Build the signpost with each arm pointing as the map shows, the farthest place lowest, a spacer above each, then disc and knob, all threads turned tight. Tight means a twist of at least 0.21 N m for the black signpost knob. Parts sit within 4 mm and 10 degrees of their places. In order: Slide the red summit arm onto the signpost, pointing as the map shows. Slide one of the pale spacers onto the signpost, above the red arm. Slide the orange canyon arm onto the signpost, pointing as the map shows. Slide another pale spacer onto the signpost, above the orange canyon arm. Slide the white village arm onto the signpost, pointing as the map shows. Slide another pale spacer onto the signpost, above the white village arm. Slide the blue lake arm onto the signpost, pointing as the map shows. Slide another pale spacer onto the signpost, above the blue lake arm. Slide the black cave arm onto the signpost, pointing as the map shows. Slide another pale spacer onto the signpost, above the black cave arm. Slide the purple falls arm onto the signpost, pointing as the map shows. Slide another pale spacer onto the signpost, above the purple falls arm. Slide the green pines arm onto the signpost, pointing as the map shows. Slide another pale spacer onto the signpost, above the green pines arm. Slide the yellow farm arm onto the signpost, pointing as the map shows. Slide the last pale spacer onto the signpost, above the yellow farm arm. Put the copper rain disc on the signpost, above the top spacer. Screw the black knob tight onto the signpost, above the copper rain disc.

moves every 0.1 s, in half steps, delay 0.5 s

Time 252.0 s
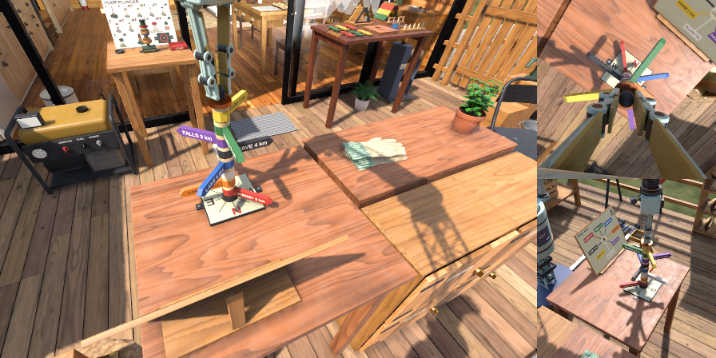C543 R474558394500600500429500430026e520430294

R500504500500582500500
R500504500500582500500
R500502500500582500500
R500502500500582500500
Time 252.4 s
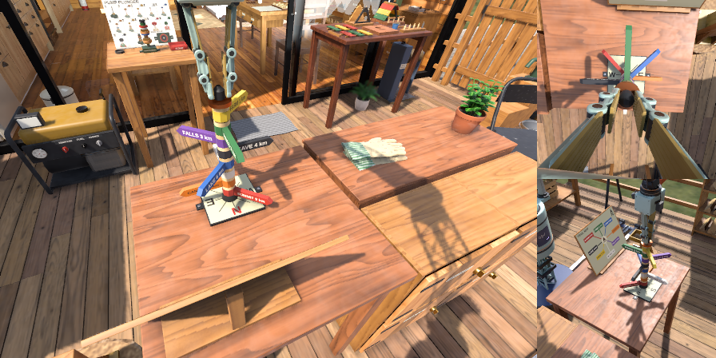C543 R474558394500600500403500476026e520430294

R500502500500582500500
R500502500500582500500
R500502500500580500500
R500502500500580500500
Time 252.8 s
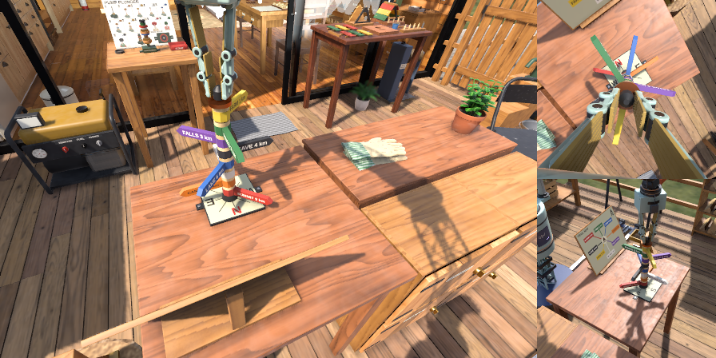C543 R474558394500600500407500537026e520430294

R500502500500580500500
R500502500500580500500
R500502500500580500500
R500502500500582500500
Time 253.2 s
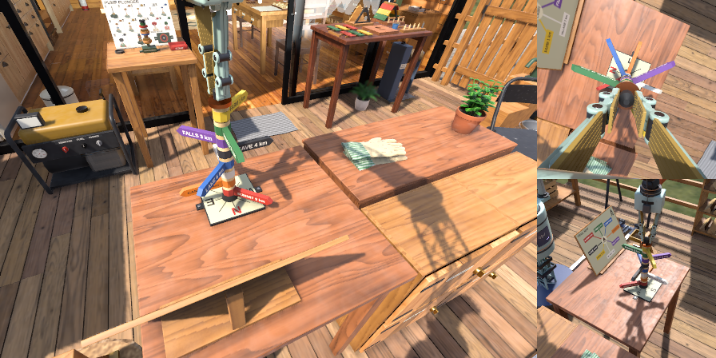C543 R474558394500600500453500588026e520430294

R500502500500582500500
R500502500500580500500
R500502500500580500500
R500502500500558500500
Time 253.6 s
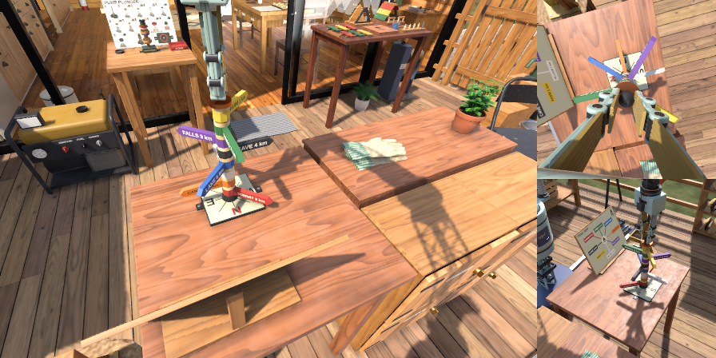C543 R474558394500600500512500599026e520430294

R500502500500526500500
hold
hold
R500502500500500500513
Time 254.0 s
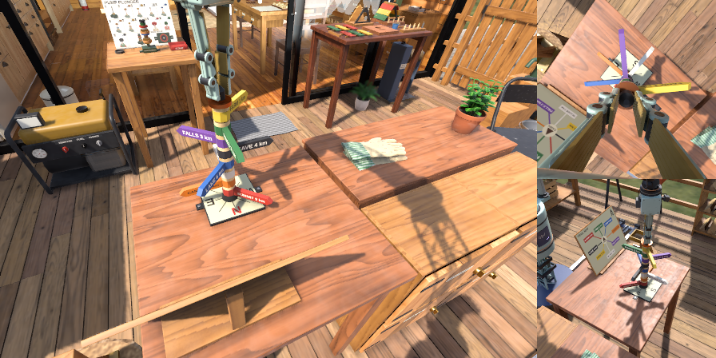C543 R474558394500600500568500573026e520430294

hold
R500502500500498500500
hold
hold
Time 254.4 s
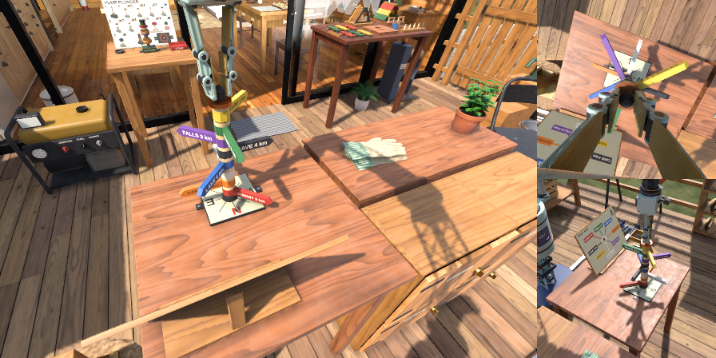C543 R474558394500600500581500559026e520430294

hold
R500500500500498500500
R500500500500492500500
R500498500500478500500
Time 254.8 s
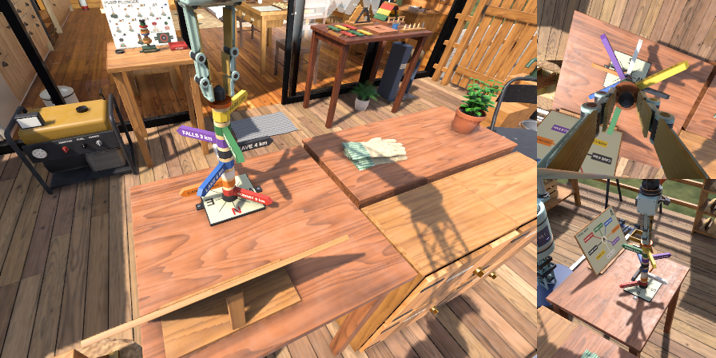C543 R474559394500600500581500559040e520430294

R500498500500454500500
R500498500500432500500
R500500500500422500500
R500500500500420500500
R500500500500420500500
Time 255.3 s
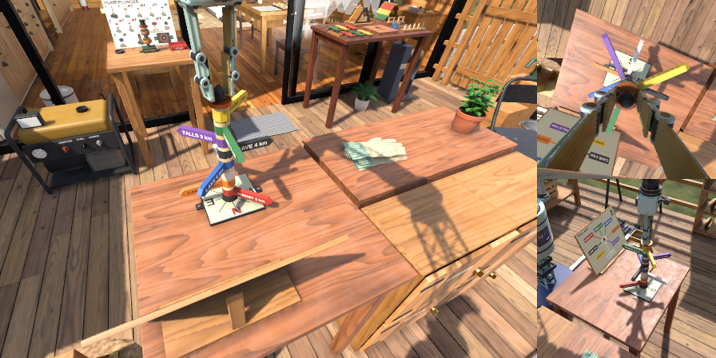C543 R474559394500600500578500563040e520430294

R500500500500420500500
R500500500500420500500
R500500500500420500500
R500500500500422500500
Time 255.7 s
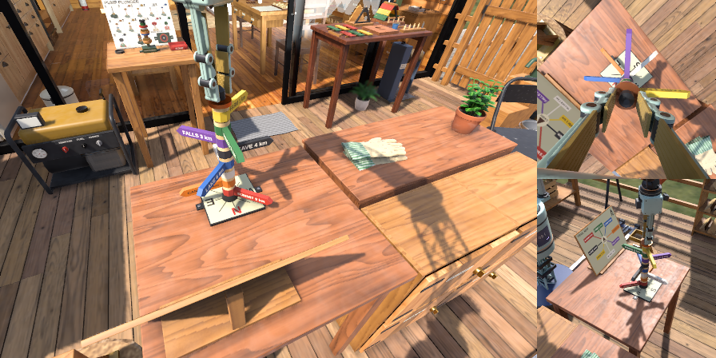C543 R474558394500600500529500596040e520430294

R500500500500422500500
R500500500500420500500
R500500500500420500500
R500500500500422500500
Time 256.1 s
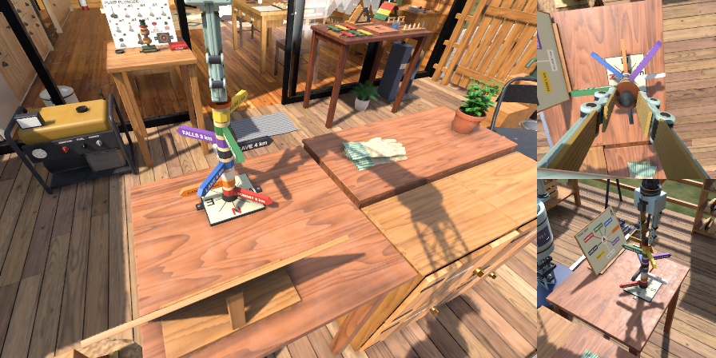C543 R474558394500600500476500597040e520430294

R500500500500422500500
R500500500500422500500
R500500500500420500500
R500500500500420500500
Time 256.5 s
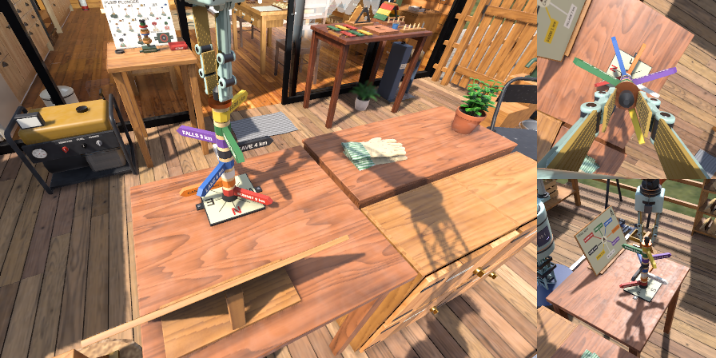C543 R474558394500600500425500566040e520430294

R500500500500420500500
R500500500500422500500
R500500500500422500500
R501500502500420500500
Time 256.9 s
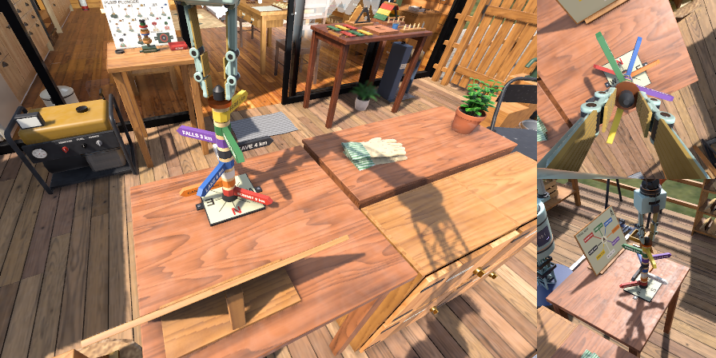C543 R474558394500600500400500504040e520430294

R501500502500420500500
R500500500500422500500
R499500498500422500500
R500500500502420499500
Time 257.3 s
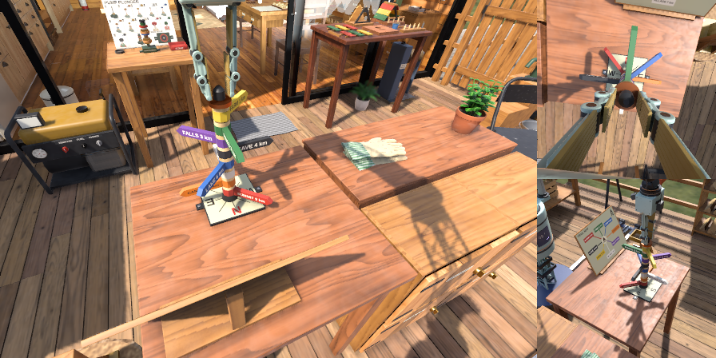C543 R474558394500600500416500446040e520430294

R500500500502420499500
R500500500500422500500
R500500500500422500500
R500500500500420500500
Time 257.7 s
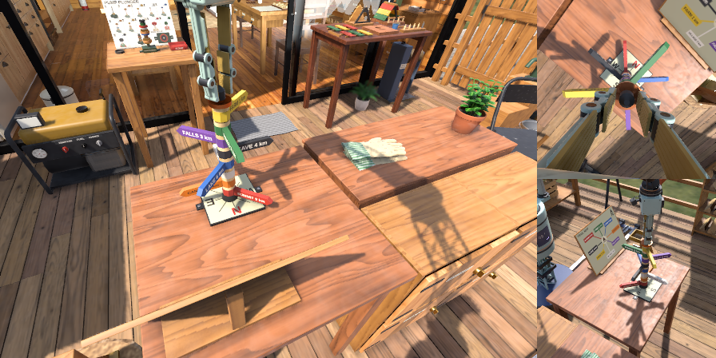C543 R475558394500600499455499411040e520431294

R500500500500420500500
R500500500500422500500
R500500500500422500500
R500500500500420500500
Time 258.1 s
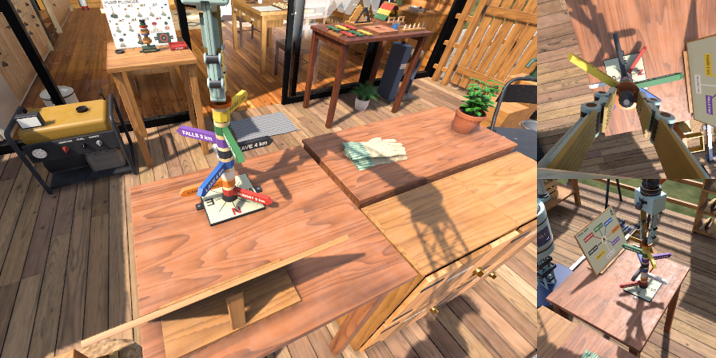C543 R475558394500600500514500401040e520430294

R500500500500420500500
R500500500500422500500
R500500500500420500500
R500500500500422500460
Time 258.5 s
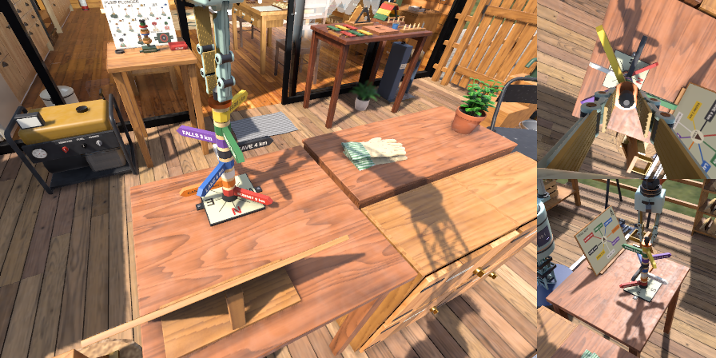C543 R475558394500600500568500426040e520430294

R500500500500446500500
R500500500500478500500
hold
hold
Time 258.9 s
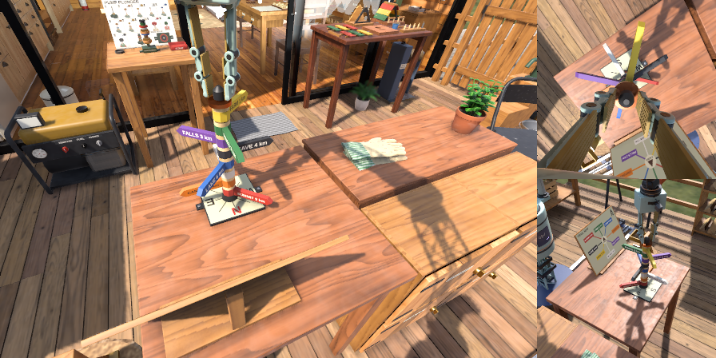C543 R474558394500600500599500487040e520430294

hold
hold
R500500500500506500500
R500500500500514500500
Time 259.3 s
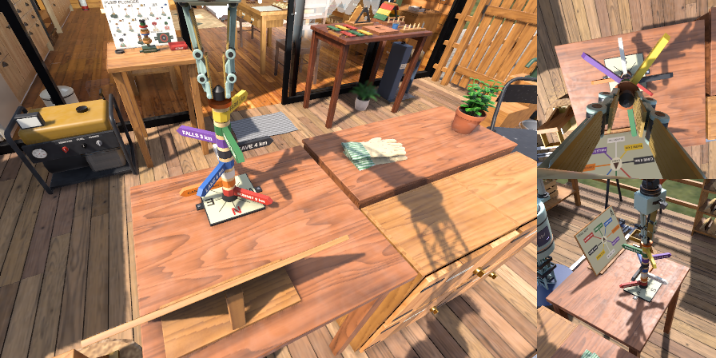C543 R474558394500600500599500511027e520430294

R500502500500536500500
R500502500500562500500
R500502500500576500500
R500502500500580500500
R500502500500580500500
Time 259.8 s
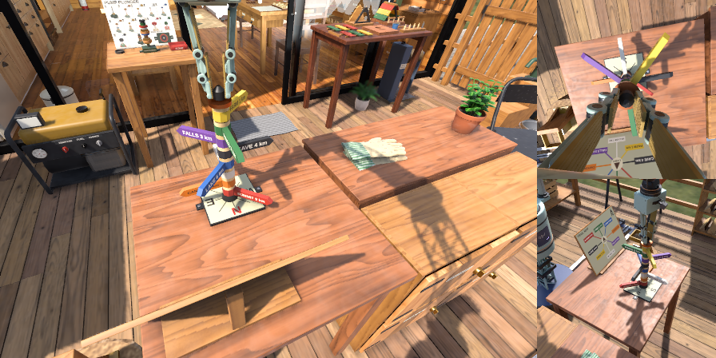C543 R474558394500600500600500509027e520430294

R500502500500580500500
R500502500500578500500
R500502500500578500500
R500502500500580500500
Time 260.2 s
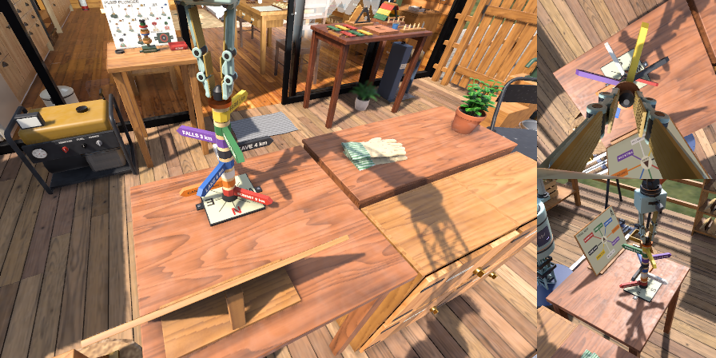C543 R474558394500600500592500462027e520430294

R500502500500580500500
R500502500500580500500
R500502500500580500500
R500502500500580500500
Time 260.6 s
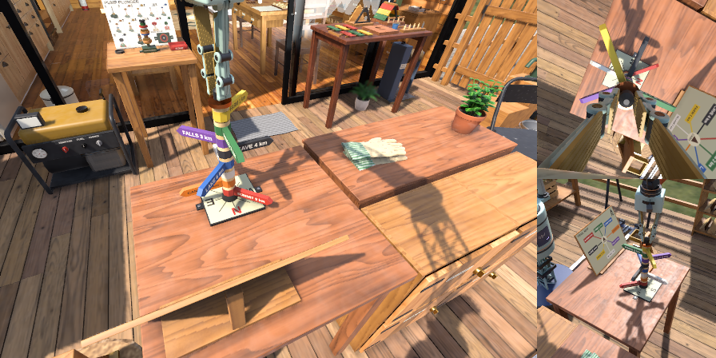C543 R474558394500600500560500420027e520430294

R500502500500578500500
R500502500500578500500
R500502500500580500500
R500502500500580500500
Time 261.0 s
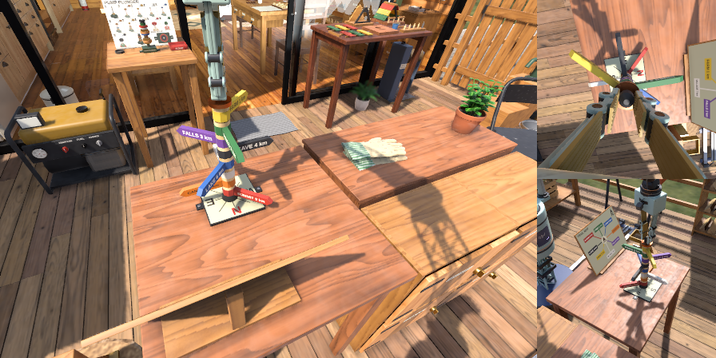C543 R474558394500600500496500400027e520430294

R500502500500580500500
R500502500500578500500
R500502500500578500500
R500502500500580500500
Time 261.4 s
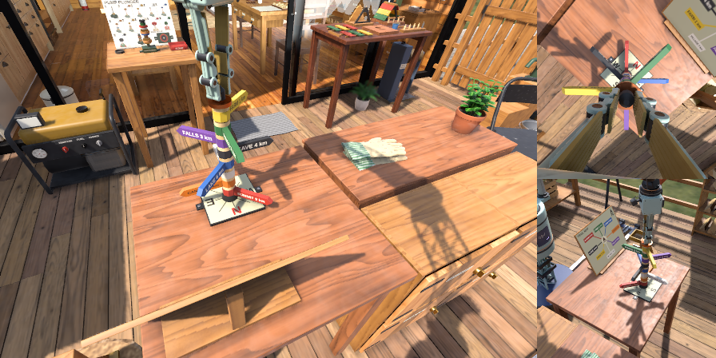C543 R474558394500600500440500420027e520430294

R500502500500580500500
R500502500500580500500
R500502500500578500500
R500502500500580500500
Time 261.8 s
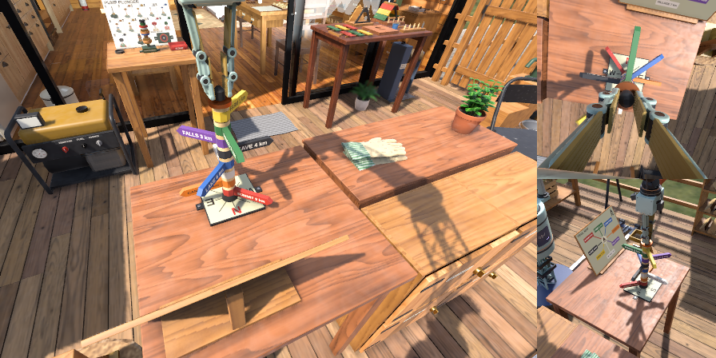C543 R474558394500600500405500469027e520430294

R500502500500580500500
R500502500500580500500
R500502500500578500500
R500502500500578500500
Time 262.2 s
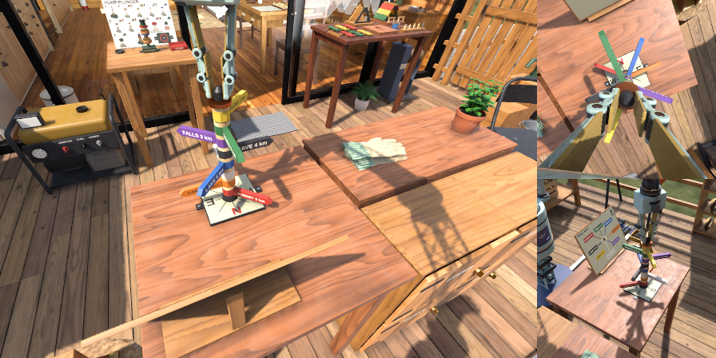C543 R474559394500600500404500529027e520430294

R500502500500580500500
R500502500500580500500
R500502500500580500500
R500502500500580500500
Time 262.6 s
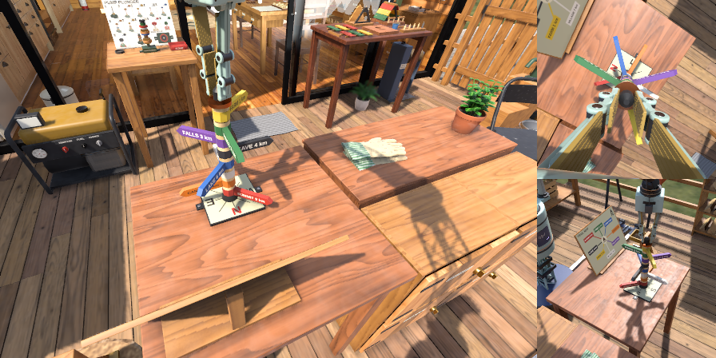C543 R474559394500600500432500574027e520430294

R500502500500580500500
R500502500500578500500
R500502500500578500500
R500502500500580500500
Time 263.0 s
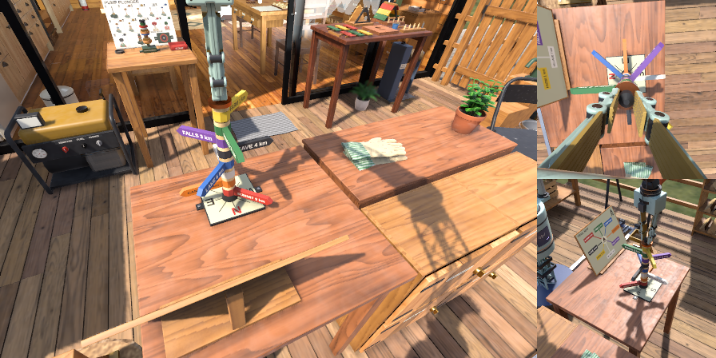C543 R474559394500600500487500599027e520430294

R500502500500568500500
R500502500500536500500
hold
hold
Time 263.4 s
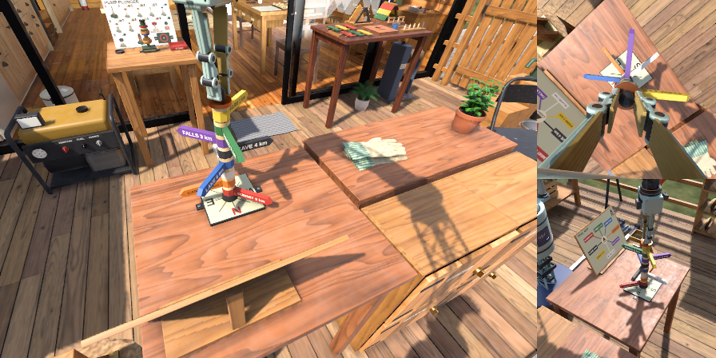C543 R474559394500600500552500585027e520430294

R500502500500498500512
hold
hold
hold
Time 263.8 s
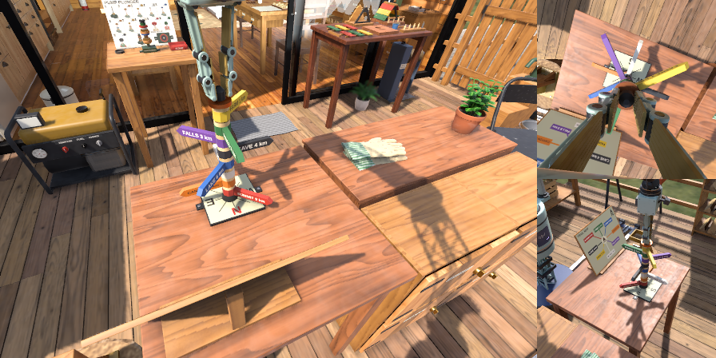C543 R474559394500600500581500559027e520430294

hold
R500498500500494500500
R500498500500484500500
R500500500500462500500
R500500500500436500500
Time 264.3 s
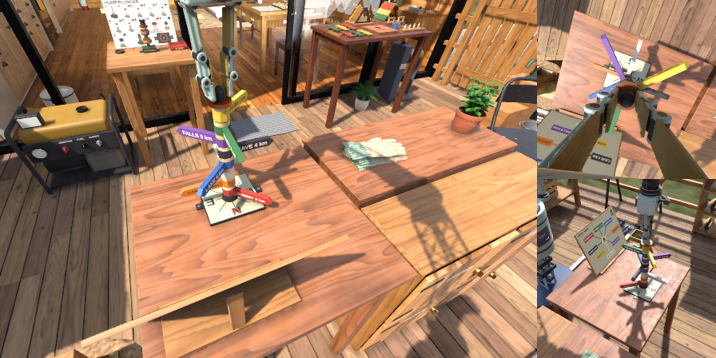C543 R474559394500600500581500559039e520430294

R500500500500422500500
R500500500500420500500
R500500500500422500500
R500500500500422500500
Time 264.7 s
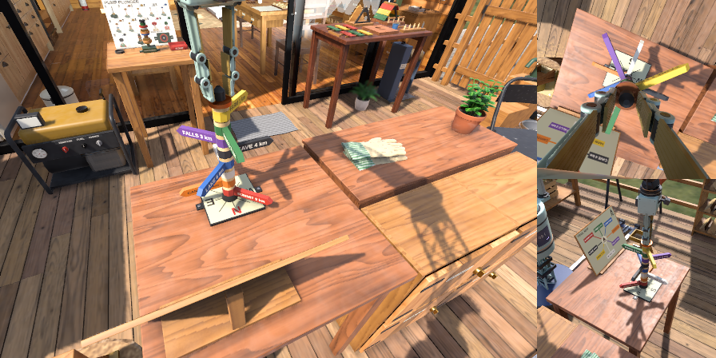C543 R474559394500600500577500564039e520430294

R500500500500420500500
R500500500500420500500
R500500500500422500500
R500500500500422500500
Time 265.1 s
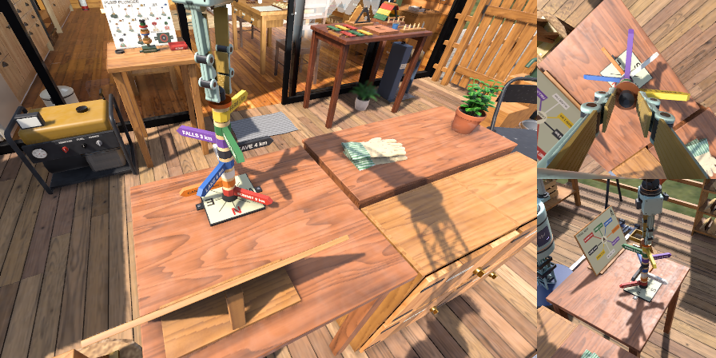C543 R474559394500600500526500597039e520430294

R500500500500420500500
R500500500500420500500
R500500500500420500500
R500500500500422500500
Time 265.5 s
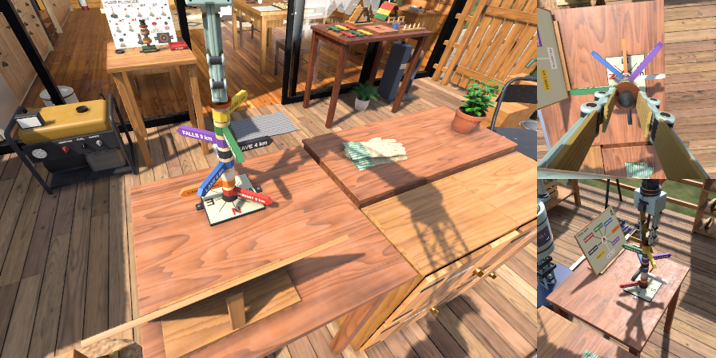C543 R474559394500600500473500596039e520430294

R500500500500422500500
R500500500500422500500
R500500500500420500500
R500500500500420500500
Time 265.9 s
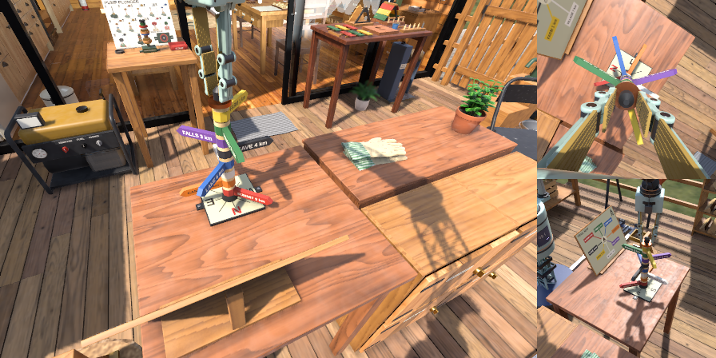C543 R474559394500600500418500558039e520430294

R500500500500420500500
R501500502500422500500
R500500500502422499500
R500500500502420499500
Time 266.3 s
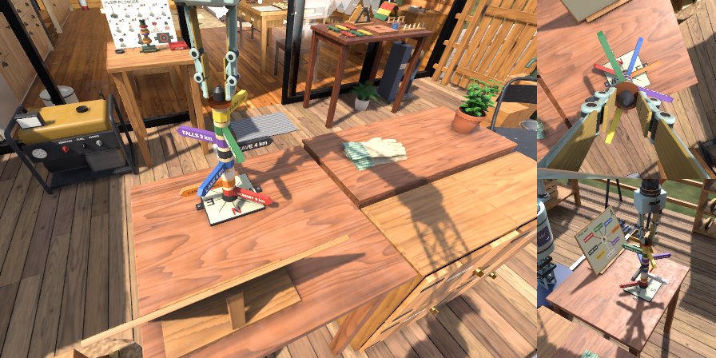C543 R474559394499600500400499509039e520430294

R500500500500420500500
R501502502500422500500
R500500500500422500500
R499498498500422500500
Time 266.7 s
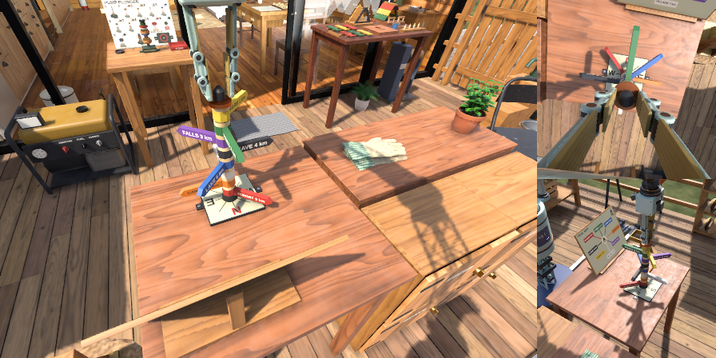C543 R475559394500600500417500444039e520430294

R500500500500420500500
R500500500500420500500
R500500500500422500500
R500500500500422500500
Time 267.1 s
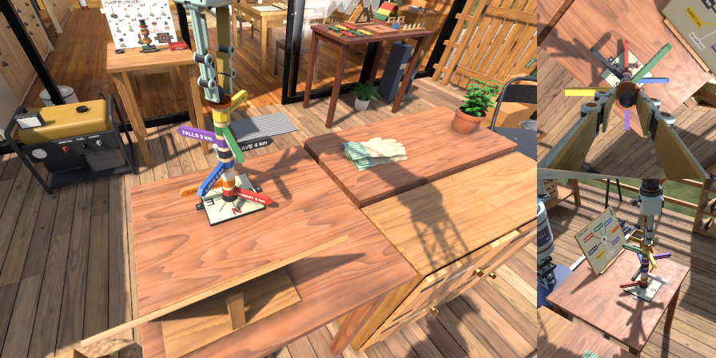C543 R475559394500600500458500409039e520430294

R500500500500420500500
R500500500500420500500
R500500500500422500500
R500500500500422500500
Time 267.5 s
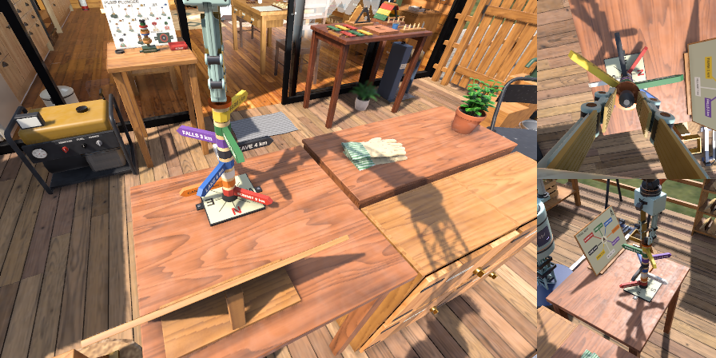C543 R474559394500600500524500403039e520431294

R500500500500420500500
R500500500500420500500
R500500500500422500500
R500500500500438500461
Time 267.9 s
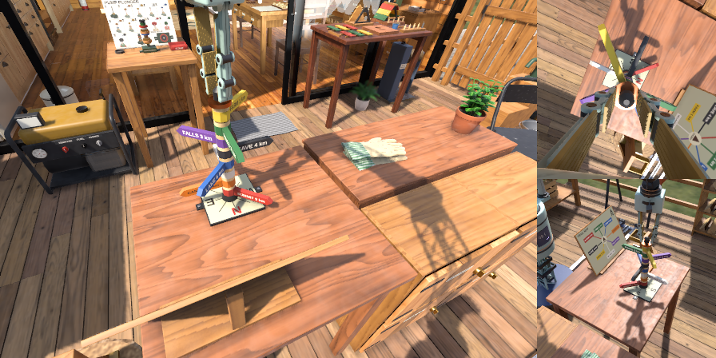C543 R474559394500600500575500434039e520431294

R500500500500468500500
hold
hold
hold
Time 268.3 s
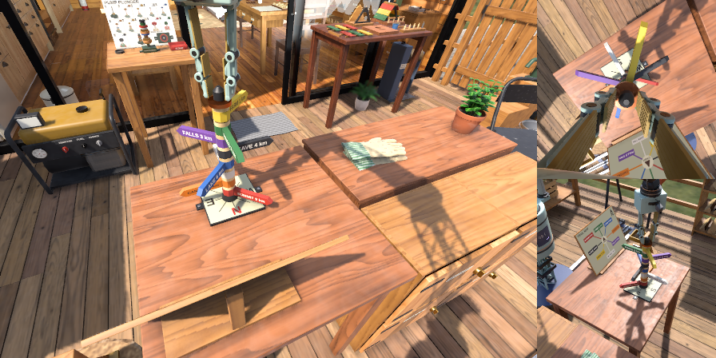C543 R474559394500600500598500482039e520431294

hold
R500500500500504500500
R500500500500510500500
R500500500500528500500
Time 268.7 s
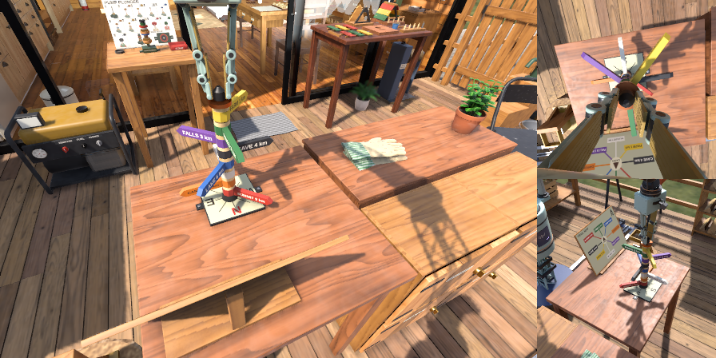C543 R474559394500600500599500511027e520431294

R500500500500556500500
R500500500500574500500
R500500500500578500500
R500500500500578500500
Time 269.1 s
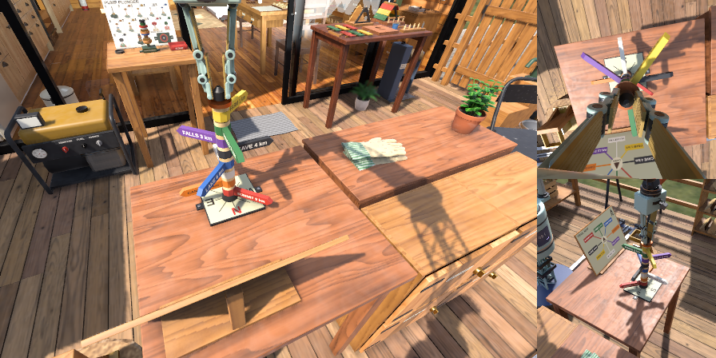C543 R474559394500600500600500509026e520431294

R500500500500580500500
R500500500500580500500
R500500500500578500500
R500500500500578500500
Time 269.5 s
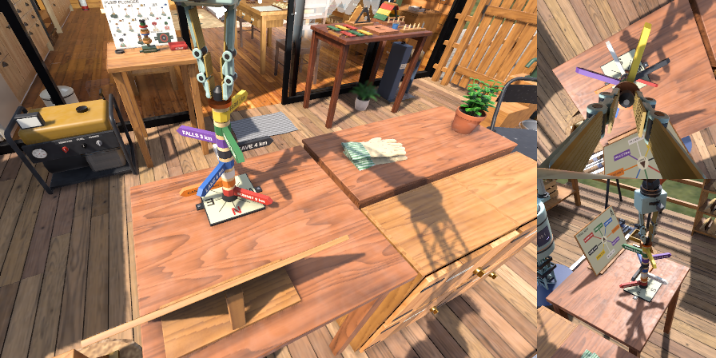C543 R474559394500600500594500466026e520431294

R500500500500580500500
R500500500500580500500
R500500500500580500500
R500500500500580500500
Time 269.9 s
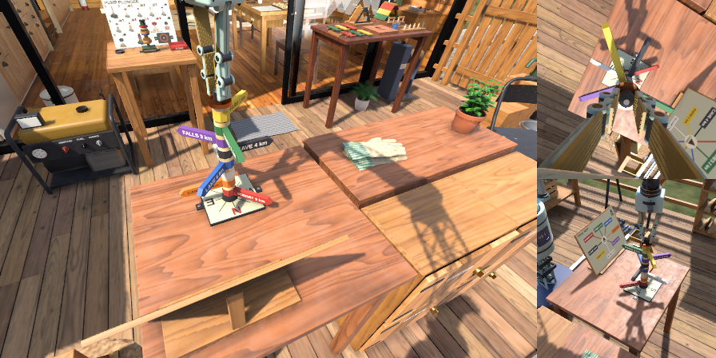C543 R474559394500600500558500418026e520431294

R500500500500580500500
R500500500500578500500
R500500500500580500500
R500500500500580500500
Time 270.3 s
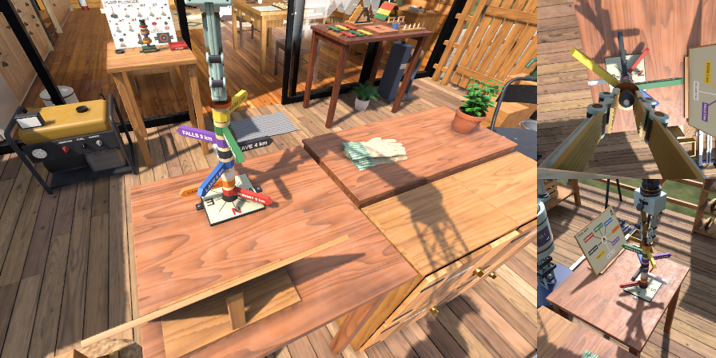C543 R474559394500600500508500400026e520431294

R500500500500580500500
R500500500500580500500
R500500500500578500500
R500500500500578500500
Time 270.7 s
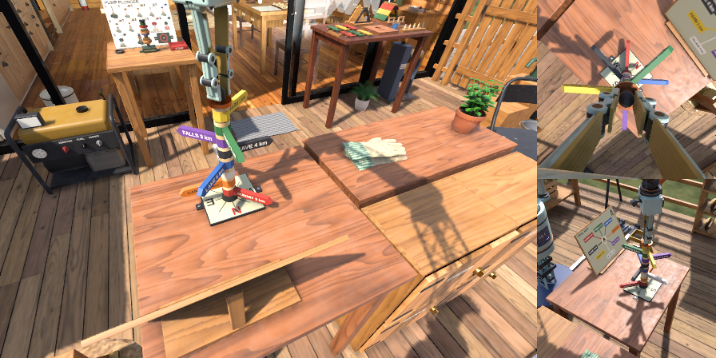C543 R474559394500600500443500418026e520430294

R500500500500580500500
R500500500500580500500
R500500500500580500500
R500500500500580500500
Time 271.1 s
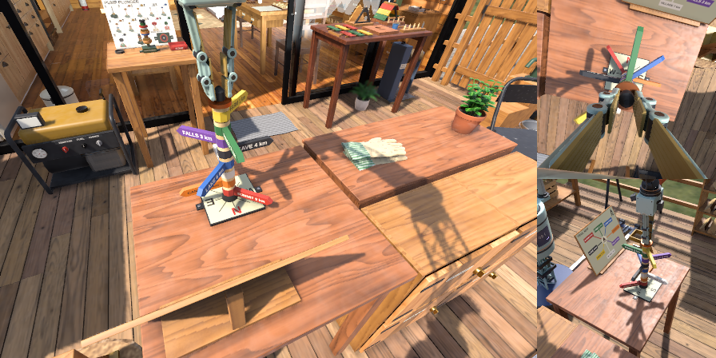C543 R474559394500600500409500458026e520430294

R500500500500578500500
R500500500500578500500
R500500500500580500500
R500500500500580500500
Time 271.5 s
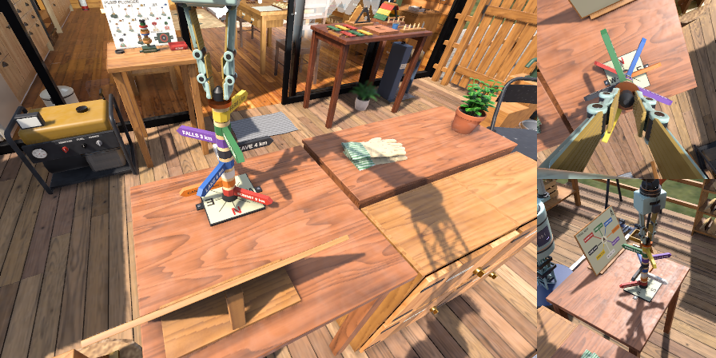C543 R474559394500600500402500517026e520430294

R500500500500580500500
R500500500500580500500
R500500500500580500500
R500500500500578500500
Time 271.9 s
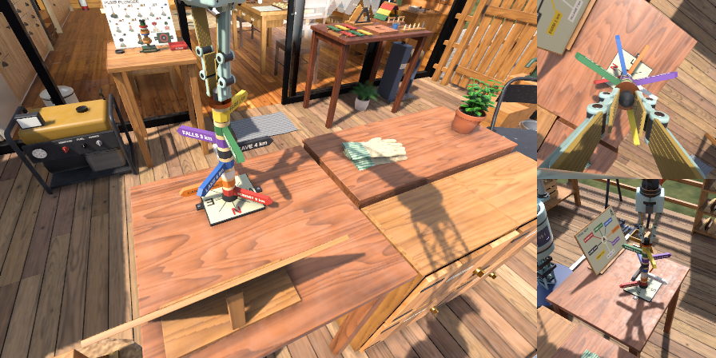C543 R474559394500600500429500570026e520430294

R500500500500578500500
R500500500500580500500
R500500500500580500500
R500500500500578500500
